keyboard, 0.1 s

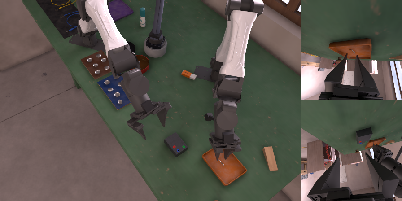R 11 779 429, 48 66 -58, 80 -7 60, 75. L 237 840 365, 8 75 -66, 100 -5 7, 25. Camera 869, 0 82 58, 100 0 0

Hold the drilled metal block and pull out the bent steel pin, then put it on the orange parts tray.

L> a1 r6 s2 k1
